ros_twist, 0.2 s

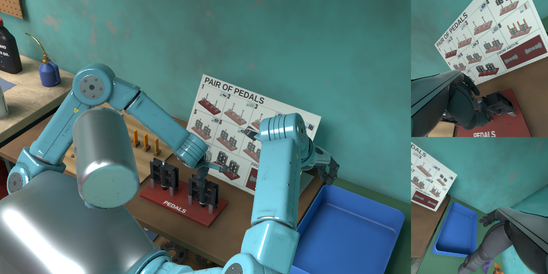R 422 -340 361, 0 0 -100, 97 -26 0, 96, tips 15 -12 123, 21 106 124, 4 106 125. L 497 12 116, 0 -1 -100, -85 -53 0, 11, tips 17 -29 107, 18 -66 107, 6 -43 74. Base. Camera -293 -671 1067, 61 52 -60, 66 -75 1

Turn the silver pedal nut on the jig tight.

right_twist: {linear: {x: 0.000, y: 0.000, z: 0.000}, angular: {x: 0.00, y: 0.00, z: 0.00}}
right_gripper: {position: 0.096}
right_thumb: {thumb_x: 0.000, thumb_y: 0.000, thumb_z: 0.000}
right_index: {index_x: 0.000, index_y: 0.000, index_z: 0.000}
right_middle: {middle_x: 0.000, middle_y: 0.000, middle_z: 0.000}
left_twist: {linear: {x: -0.004, y: -0.001, z: 0.000}, angular: {x: 0.01, y: 0.00, z: 2.01}}
left_gripper: {position: 0.011}
left_thumb: {thumb_x: 0.000, thumb_y: 0.000, thumb_z: 0.000}
left_index: {index_x: 0.000, index_y: 0.000, index_z: 0.000}
left_middle: {middle_x: 0.000, middle_y: 0.000, middle_z: 0.000}
cmd_vel: {linear: {x: 0.000, y: 0.000}, angular: {z: 0.00}}
